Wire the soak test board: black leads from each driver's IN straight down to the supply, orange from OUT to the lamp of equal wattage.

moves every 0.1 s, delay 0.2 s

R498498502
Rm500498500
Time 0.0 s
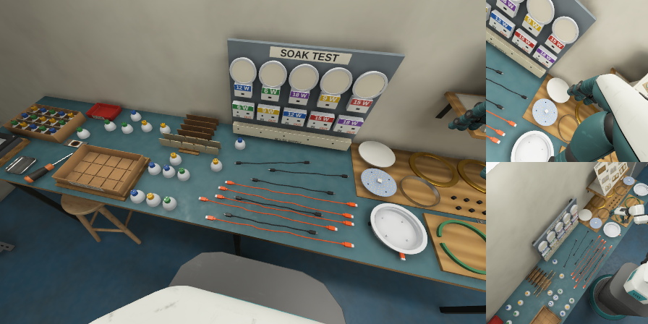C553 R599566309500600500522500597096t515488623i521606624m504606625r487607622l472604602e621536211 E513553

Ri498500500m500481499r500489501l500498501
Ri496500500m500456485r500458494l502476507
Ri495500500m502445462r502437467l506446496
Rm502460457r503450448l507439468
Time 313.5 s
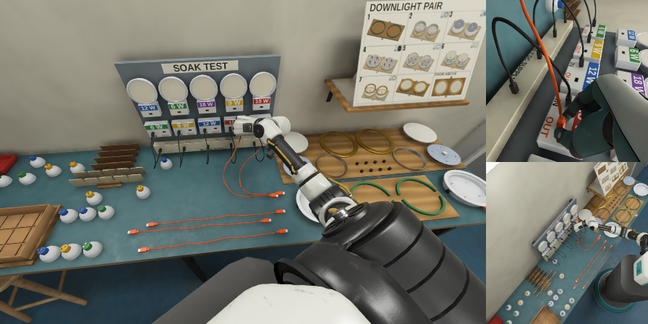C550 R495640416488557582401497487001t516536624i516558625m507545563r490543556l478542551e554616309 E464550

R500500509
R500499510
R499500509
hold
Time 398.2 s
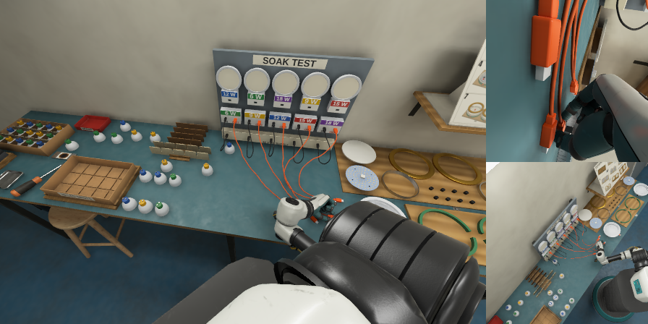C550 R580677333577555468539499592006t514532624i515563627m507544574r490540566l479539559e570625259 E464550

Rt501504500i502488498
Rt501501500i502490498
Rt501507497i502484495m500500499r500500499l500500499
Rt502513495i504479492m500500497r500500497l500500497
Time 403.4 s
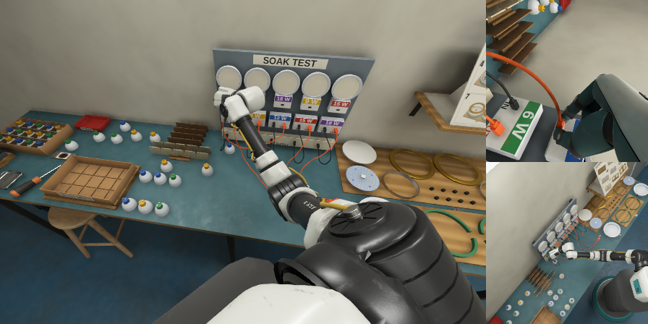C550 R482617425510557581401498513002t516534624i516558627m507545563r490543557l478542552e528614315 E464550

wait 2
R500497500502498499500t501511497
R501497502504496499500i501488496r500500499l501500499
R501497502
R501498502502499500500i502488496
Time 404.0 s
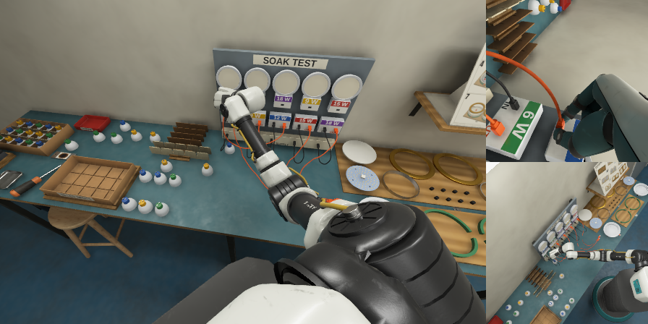C550 R482617426509556582401499512002t516534624i516558627m507545563r490543557l478542552e528614315 E464550

R501497504
R501498505
hold
Rt500514496i502486496
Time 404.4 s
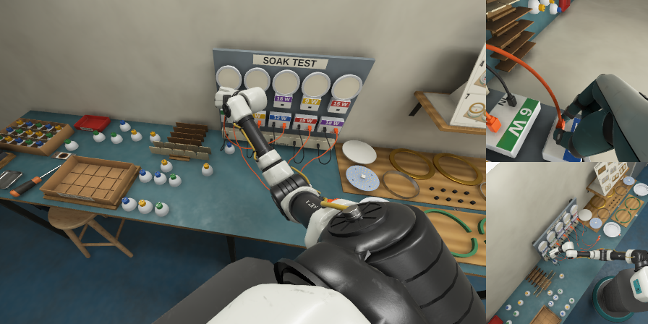C550 R482617427507554584400499510002t516534624i516558627m507545563r490543556l479542551e529613316 E464550

Rt500516495i502484495
Rt500517494i503482494
Rt501518493i504478492
Rt500519493i504476491
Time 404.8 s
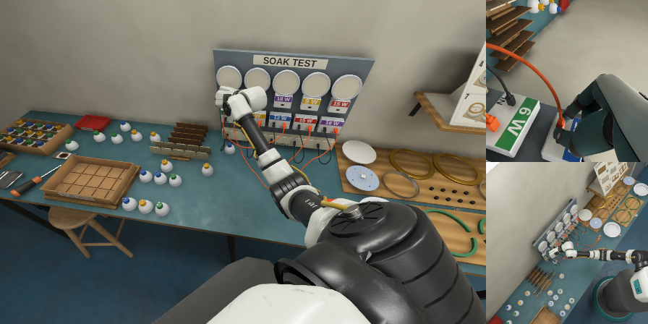C550 R482616428507554584400499510001t517535624i515559627m507545563r490543556l479542551e529613317 E464550

Rt501520492i504475490
hold
hold
hold
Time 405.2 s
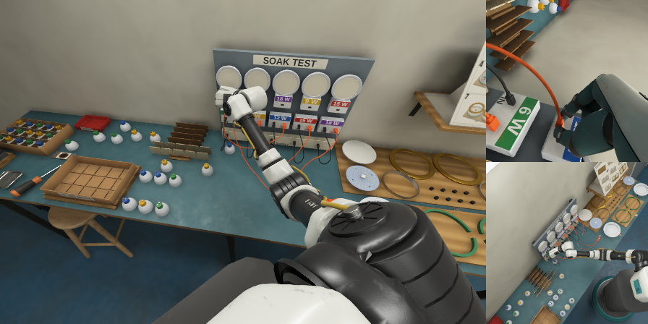C550 R482616428507554584400499510001t517536624i518559627m507545563r490543556l479542551e529613317 E464550

hold
hold
R500498499
R500498497500499500500
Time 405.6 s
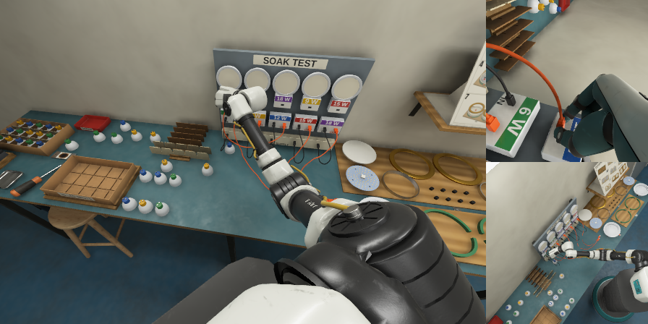C550 R482616428507554584400499510001t516536624i515558627m507545563r490543556l479542551e529613317 E464550

R500498496501496500500
R501498497501493500500t501517494i504479492
R501498501501494500500t500511497i503485495
R501498504t500509497i502487496
R500498504t500511496i501486495
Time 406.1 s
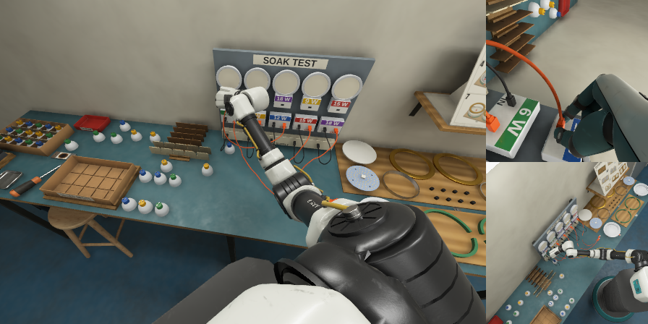C550 R482617427503553585400499504001t516535624i516558627m507545563r490543556l479542551e532613316 E464550

Rt500513496i502484495
R500499503t500516495i502482494
Rt500517494i502480493
Rt501518493i503478491
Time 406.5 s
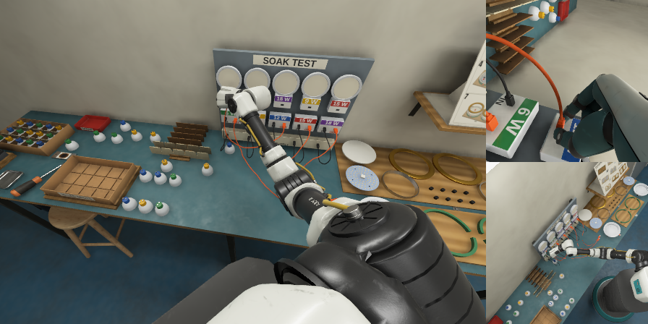C550 R482616429501553585400499502002t516535624i517558627m507545563r490543556l479542551e532612318 E464550

Rt501520492i505475490
hold
R500498499t500519493i504476490
R500498496
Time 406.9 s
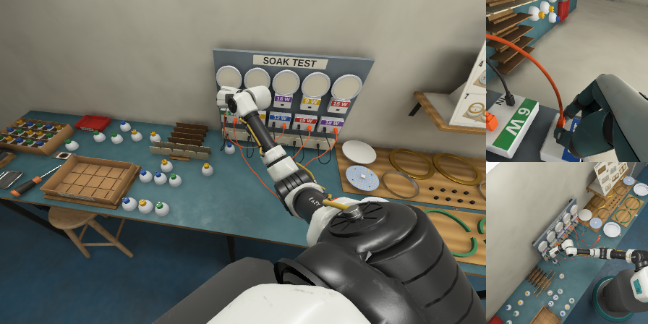C550 R482616429501553585400499502001t516536624i516558627m507545563r490543556l479542551e532612318 E464550

R499499496501499500500
R498499498502498500500t501517494i503479492
R499498502t500511496i501486495
R500497505t501511497i501487496
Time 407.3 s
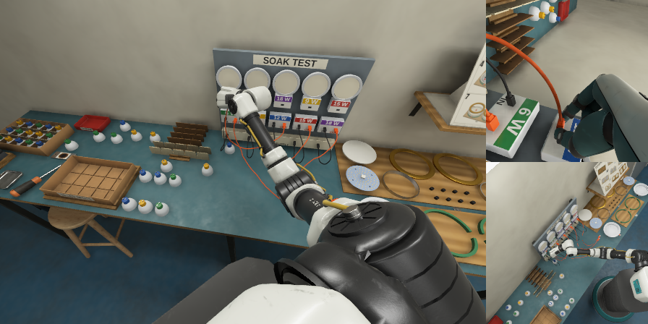C550 R483617428500553585400499501001t515535624i517557627m507545563r490543556l479542551e533612317 E464550

Rt501514496i502485495
R500499504t500516495i502483494
Rt500517494i503480493
Rt500519493i503478491
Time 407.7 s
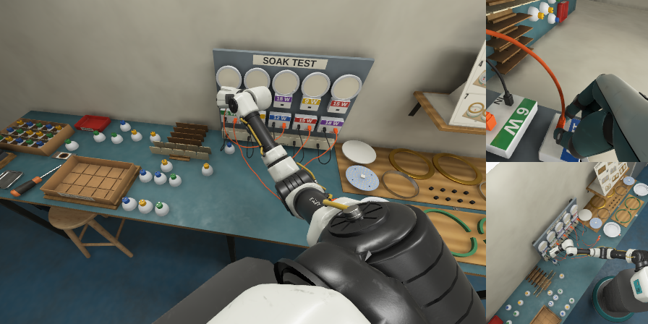C550 R482616429499552586400498500002t516535624i516558627m507545563r490543556l479542551e533612318 E464550

R500499503500500500500t500520492i504476490
hold
hold
hold
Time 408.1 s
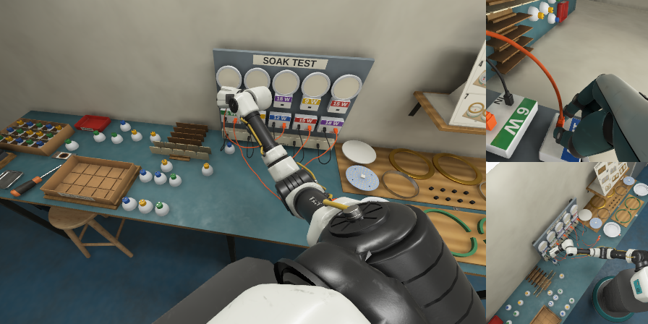C550 R482616429499552586400498500001t517535624i518558627m507545563r490543556l479542551e533612318 E464550

R501500504501500502500t500522491i503473488
R503500506501500504500t500524490i503472487
R503500508501500503500i504471487
R502500509
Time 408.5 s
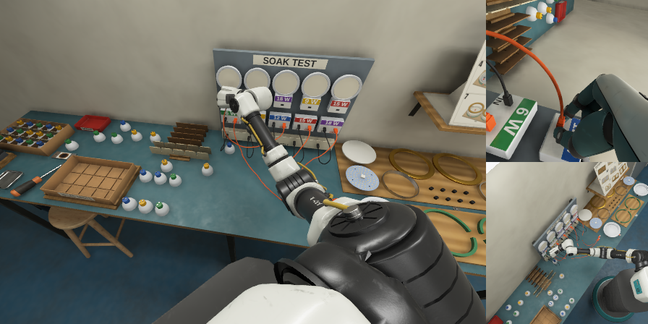C550 R482616430498551586400496500001t517536623i516558627m507545563r490543556l479542551e533612319 E464550

Rt500524490
R501500508
hold
hold
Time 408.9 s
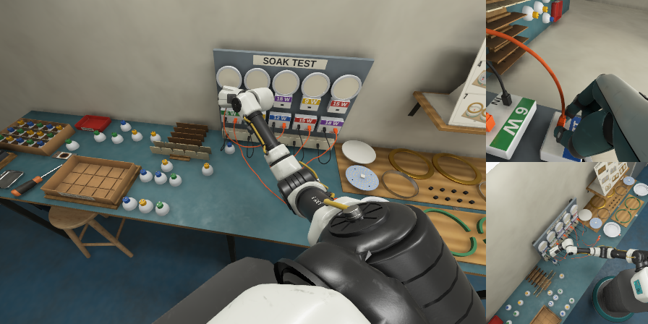C550 R483616431496551586400494499000t517537623i516559627m507545563r490543556l479542551e534611320 E464550

R500501505t500526489i506466484
R500502504500500499500t501529487i507464482
R501502507i507464481
R502501510i507463481
R501500509t501529486
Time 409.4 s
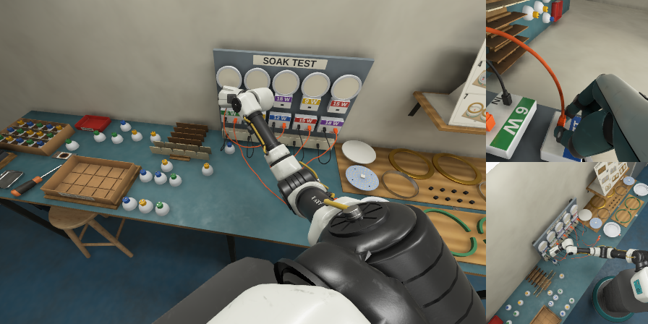C550 R483616431496551586400494499000t517537623i516559627m507545563r490543556l479542551e534611319 E464550

hold
hold
hold
hold
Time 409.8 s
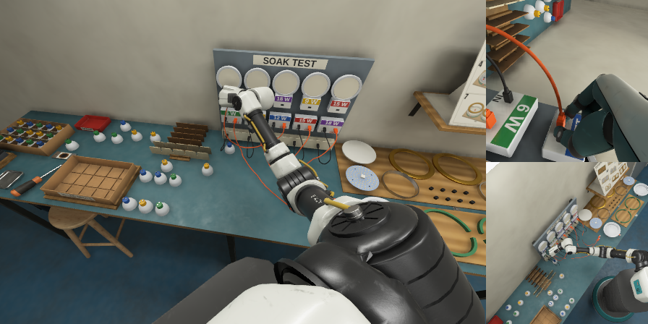C550 R483617432496552586400495499000t517537623i516559627m507545563r490543556l479542551e534610320 E464550

R500499503t500515495i503480493
R500499501t500499500i500499500
R500499500500500500500t500498500i500502500
R500498500t500496500i500503499
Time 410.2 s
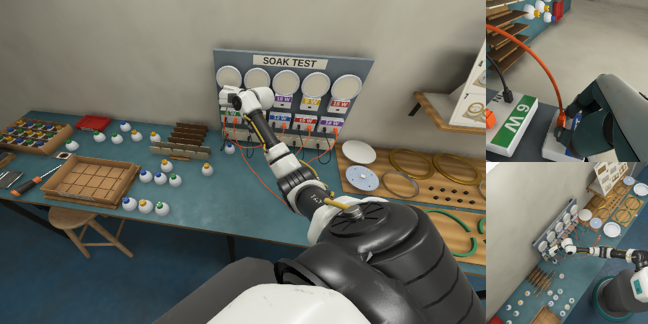C550 R483617432496551586400495499001t517537623i515559627m507545563r490543556l479542551e534610320 E464550

R500498499500501500500t499491500i499509498m500500502r500499502l500499501
R499499497499502500500t498488501m500498506r500498504l501497503
R497499494498505499500t497487502i500504499m500499504r500499503l500499504
R496499491497509498500t496489502i500499500m500498505r500499506l500499503
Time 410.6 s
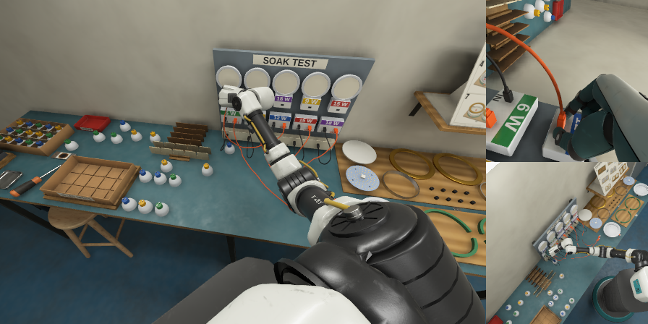C550 R483617431497552586400494500008t518533623i515566626m507545564r490542557l478541551e534611319 E464550

R495499490497511497500t498497501i500497500m500498504l500501504
R495499490497510497500t500505500i500497500r500499505l501499504
Rt501507500m500500502r500500502l501499504
R499498496500502500500m500501502r500500502
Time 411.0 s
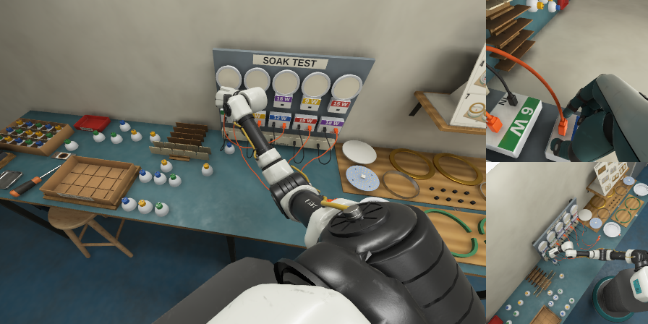C550 R482617428509555583401498512018t514522625i515567626m507542570r490541563l478540556e529613316 E464550

Rl500500501
hold
R500498499m499501502
R499498499
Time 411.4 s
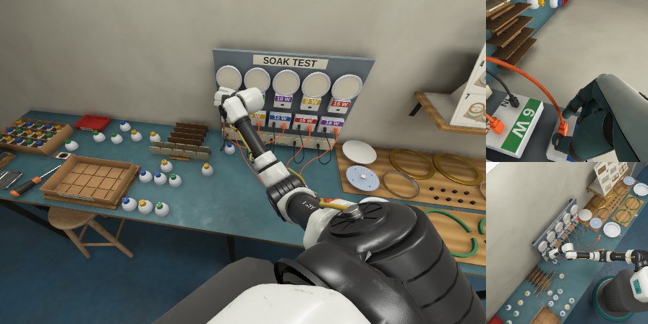C550 R482618427512556582401498516011t515528625i515566626m507542572r490540566l479539559e527614315 E464550

R498499500
hold
R500498499
hold
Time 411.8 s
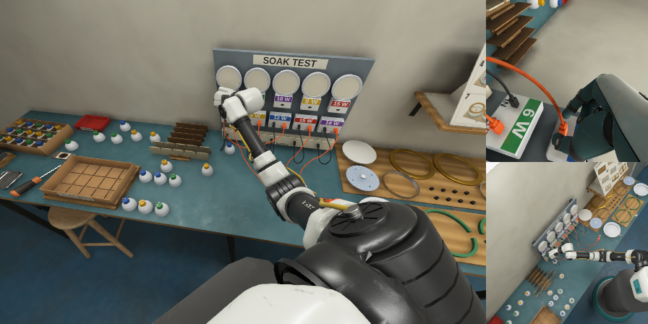C550 R482618427512556582401498516011t515528625i515566626m506543574r490540566l479539559e526614315 E464550

hold
Rt500506500i501494500
hold
Rt500506500i501494500
Rt500506500i500494500
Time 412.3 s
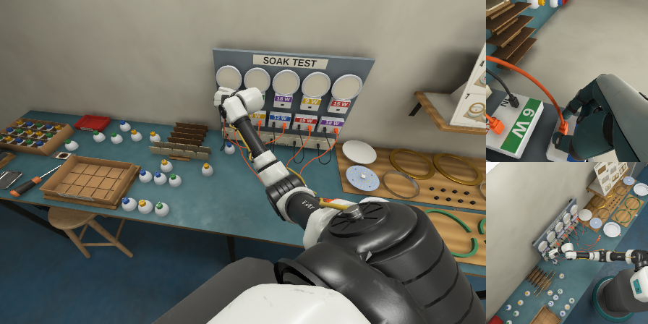C550 R482618427512556582401498516007t515531625i516563626m506543574r490540566l479539559e526614315 E464550

Rt500502499i500497499
Rt501512496i502488496m500500499r500500499l500500499
Rt502523490i504478490m500500497r500500497l500500497
Rt503531486i505471485
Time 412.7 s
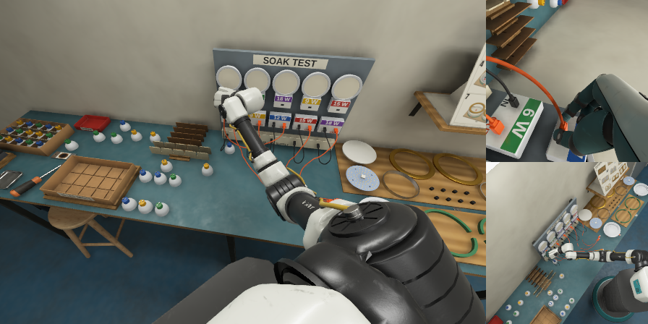C550 R482618427512556582401498516003t515533625i516559626m506543574r490540566l479539559e526614315 E464550

Rm500500497r500500497l501500497
R500497499t503526489i503475488m501500497r500500497l501501498
R501496500t504529487i504473486m501500497r500500497l501501498
R501496501m500500497r500500497l500500498
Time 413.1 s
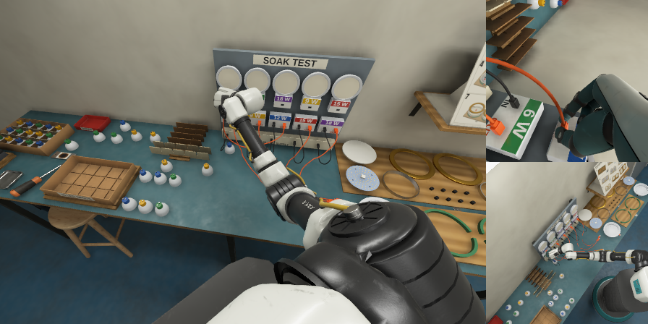C550 R482618427512556582401498516000t515536624i517556625m506543571r490540562l479539556e526614315 E464550

R502497503m500500497r500500497l500500498
R502497505t503529487m500500497l500500498
R503498506
R503498507i505474487m500500497r499501498l500501498
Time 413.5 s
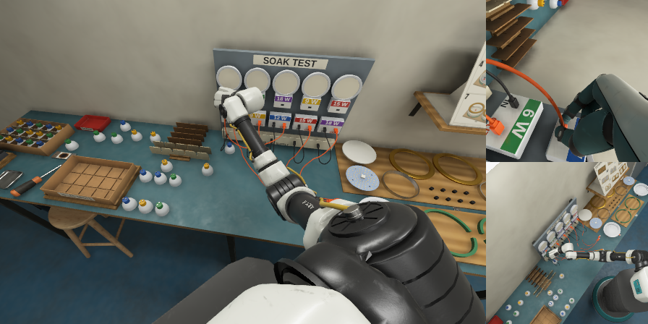C550 R482618428512556582401498515000t516537624i517554624m507544567r491540559l479540553e527614316 E464550

R503498509
R503498510
R504498512t503530486i505474486m500501499r500502499l500501499
hold
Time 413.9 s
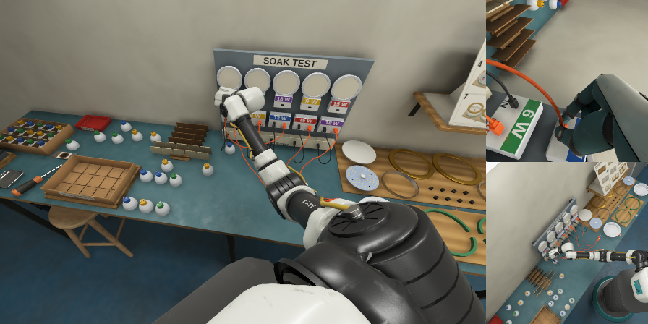C550 R482618429511557582401498515000t516537624i517554624m507544564r490541557l478541551e527613318 E464550

R504498512501501499500
hold
hold
R503498508t502527488i504477489l500500501
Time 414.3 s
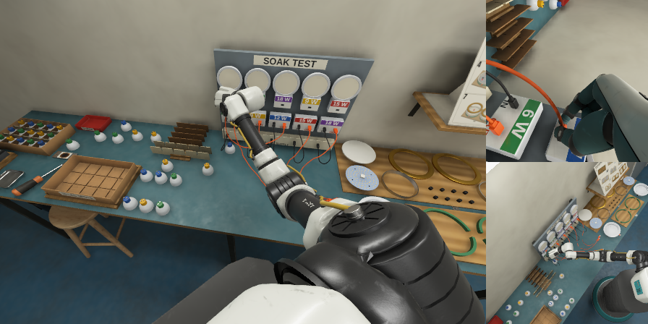C550 R482617429511557581401498515000t516537624i517553624m507545563r490543556l478542551e527613319 E464550

R502498505501500500500t500514495i501490496m500498503r500499502
R501498503t500497499i499506500m500500506r500498505l501498505
R501498501500500500500t499492500i498511501m500499507r500498509l501497508
Rt499490501i498512501
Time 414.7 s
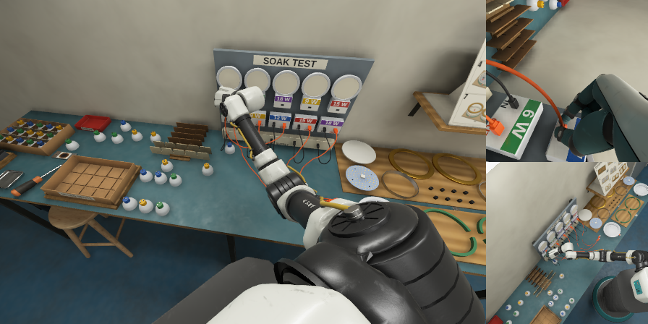C550 R482617428511557581401498515000t516537624i517554624m507543565r490542557l478542551e527613317 E464550

Rt498491501i498510501m500500502
R499498499501501498500t499497500i499504500m499500502r500500502
R500497500i500499500m499500502l500500501
R500497500501500498500t500501500m500500502
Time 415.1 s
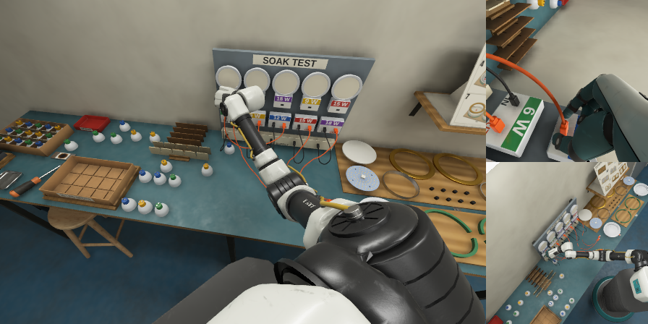C550 R482618428511557581401498515013t515527624i515567625m507543571r490540565l479539559e527613316 E464550

R500498499501500499500m500500502
hold
hold
R500497497t500499500i500501500
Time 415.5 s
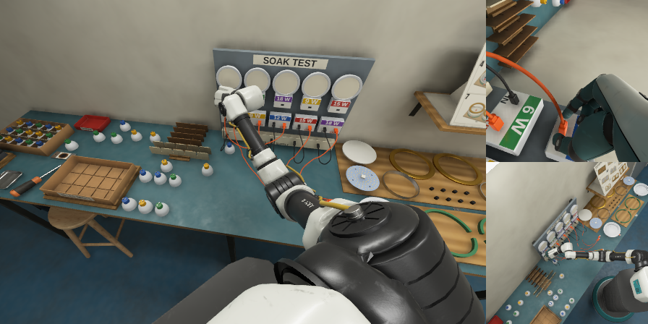C550 R482618429513556582401500516011t515528624i515566625m506543573r490540566l478539560e526613316 E464550

R500496496
R499494494
R499493492
R498492490m500500501
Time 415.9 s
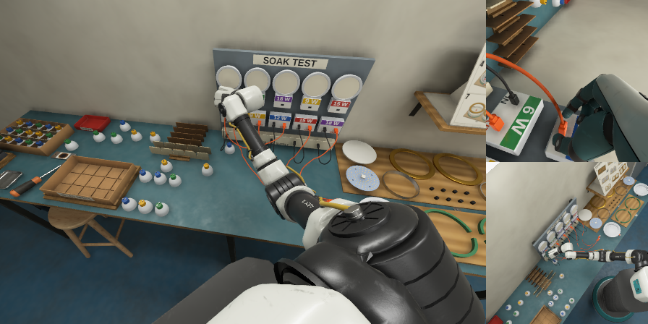C550 R482617428513556582401500516013t515527624i515567625m506543574r490540566l478539560e526613316 E464550

R498490487
R499488483500501500500
R503486478500503500500
R511486471500506501500
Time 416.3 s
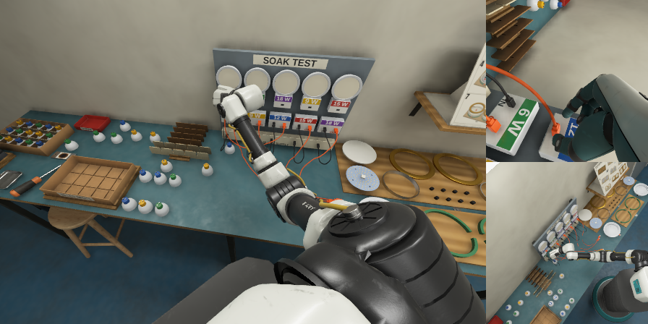C550 R482614424513556582401500516013t515527624i515567625m506543574r490540566l478539560e527614315 E464550

R519488465499510501500
R529495463499514500500
R536501465499517500500
R540507468498518500500
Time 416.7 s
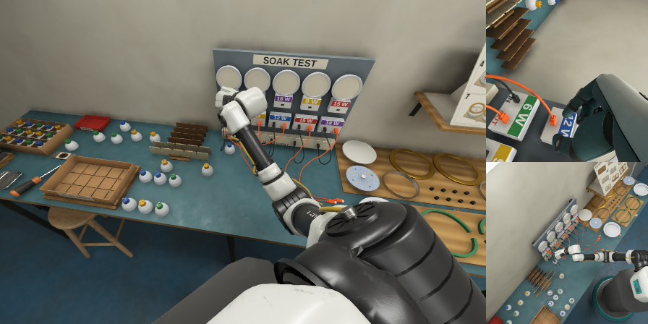C550 R488609411521557580404499527013t515527624i515567625m506543574r490540566l478539560e531619309 E464550

R541510471498518500500
R542513473498519500500
R542515474499519500500
R541516475499518499500
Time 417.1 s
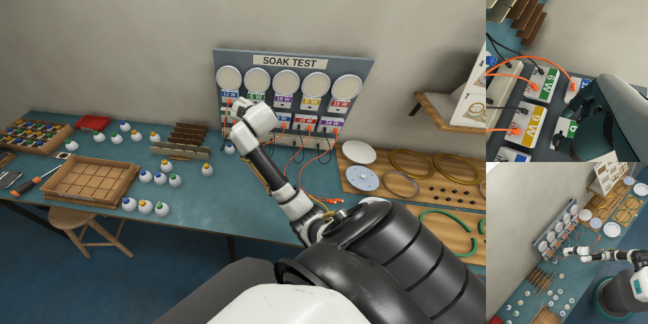C550 R506613398540559570413499550013t515527624i515567625m506543574r490540566l478539560e542624299 E464550

R542517476499519499500
R542517477499519499500
R542518477499519499500
R541518477499518499500
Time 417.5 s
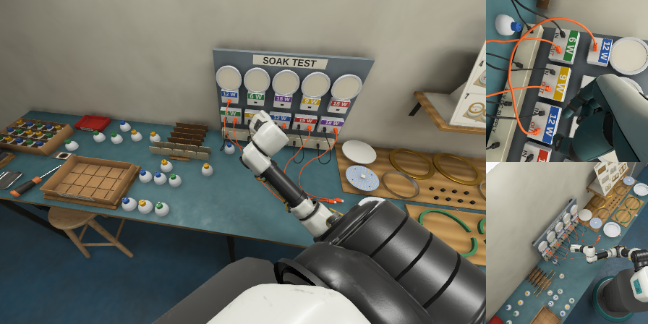C550 R524621388557560556430500571013t515527624i515567625m506543574r490540566l478539560e556625290 E464550

R541518477499518499500
R541519477499519499500
R541520478500519499500
R540519478500518498500
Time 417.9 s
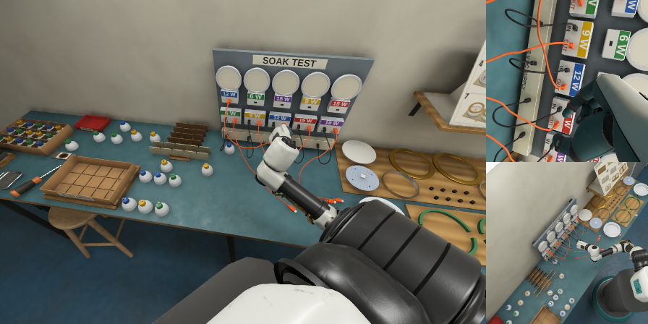C550 R543629377571560538451502587013t515527624i515567625m506543574r490540566l478539560e571620284 E464550

R541520478500518498500
R541519478500518499500
R541520477500519499500
R541519478501518498500
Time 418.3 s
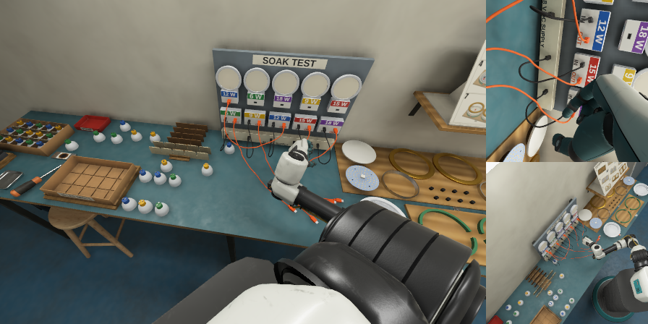C550 R561638367579558519476502597013t515527624i515567625m506543574r490540566l478539560e583612279 E464550

R540519478501518498500
R538518479501517499500
R535516480501516499500
R529513483501513499500
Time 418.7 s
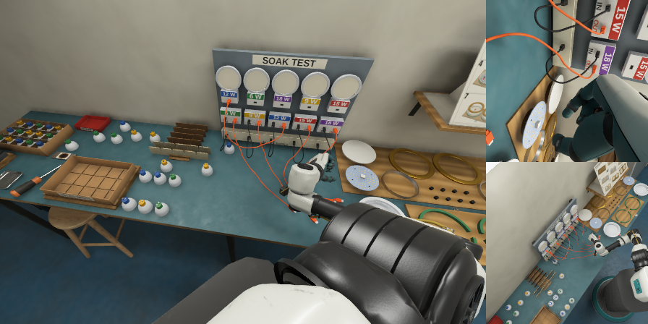C550 R579647357582557498502501600013t515527624i515567625m506543574r490540566l478539560e592603277 E464550

R522510487500510499500
R511504494
R503501498500502499500
hold
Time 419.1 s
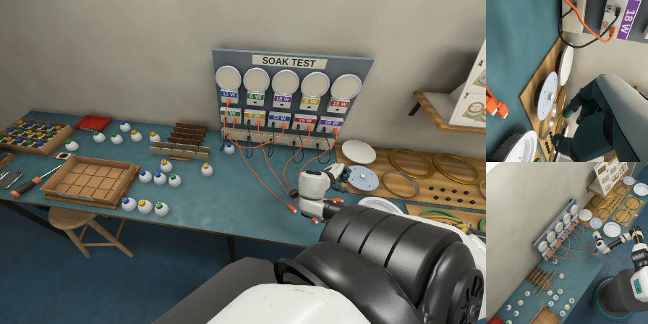C550 R590652350581556484519500598013t515527624i515567625m506543574r490540566l478539560e597597277 E464550

R497498500500500500500
R498498500
hold
B500501499
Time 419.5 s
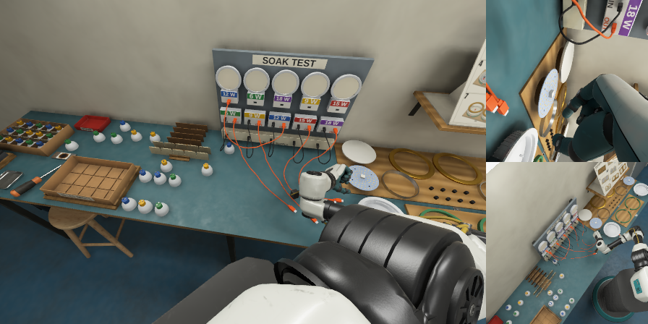C550 R591652350581556484520500598013t515527624i515567625m506543574r490540566l478539560e597597277 E464550

B500505490
B499511473
B498519455
B498525443
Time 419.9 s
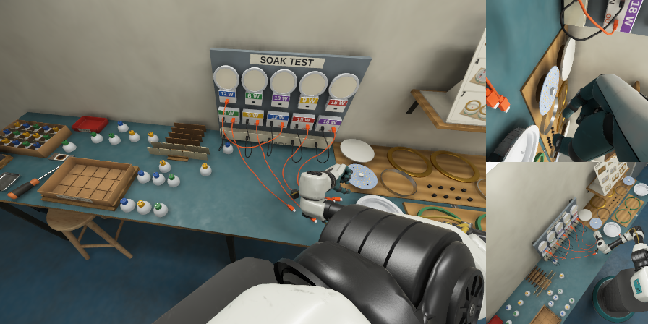C550 R590653349581556484519500598013t515527624i515567625m506543574r490540566l478539560e596597278 E464550

R497497497 B499527440
B499525441
B499521451
B499514467
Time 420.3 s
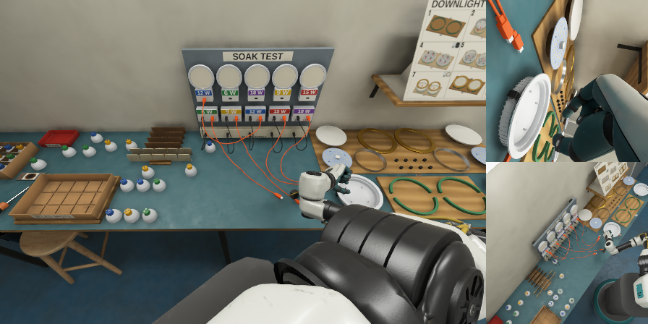C550 R590652350581556484519499598013t515527624i515567625m506543574r490540566l478539560e597597281 E464550

B500506486
hold
hold
hold
